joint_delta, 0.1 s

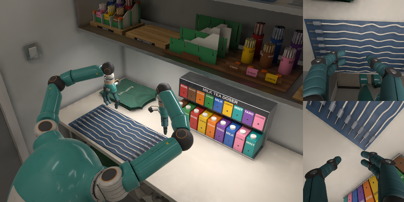R joints 126 52 -71 82 100 -103 18, 567 -111 143, 4 -3 -100, 76 65 1, 48, tips 0 -39 146, 12 26 147, -12 26 147. L joints 123 77 -70 95 -73 103 -42, 522 260 154, 0 0 -100, 0 -100 0, 50, tips 0 40 146, 12 -27 147, -12 -27 147. Torso joints 368. Base. Camera -341 -795 1060, 63 54 -55, 65 -76 0

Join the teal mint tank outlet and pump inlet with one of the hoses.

R511459491451488500580483t500512500i500495500m500495500 L502499501498501503499482t500488500i500506500m500506500 B500500500
